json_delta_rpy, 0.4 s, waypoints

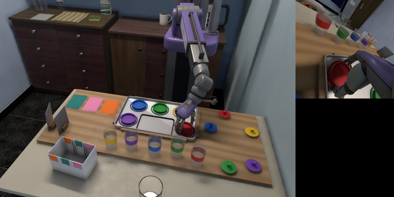R 715 135 876, 2 3 -100, 81 -58 0, 74, tips 15 2 122, 24 91 123, 6 90 123, -8 29 64, -17 31 57. Base. Camera 1564 181 1662, -77 -22 -60, -29 96 2

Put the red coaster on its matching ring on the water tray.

{"arm": {"position": {"x": 0.1, "y": 0.1, "z": -0.5}, "grip": 0.91, "thumb": {"thumb_x": -0.2, "thumb_y": -6.3, "thumb_z": 0.0}, "index": {"index_x": 0.2, "index_y": 6.3, "index_z": -1.8}, "middle": {"middle_x": 0.0, "middle_y": 6.4, "middle_z": 0.0}, "ring": {"ring_x": -0.1, "ring_y": -0.1, "ring_z": 1.4}, "little": {"little_x": -0.3, "little_y": -0.5, "little_z": 1.9}}, "base": {"forward": -0.1, "left": -0.1, "turn_left": 0.0}}
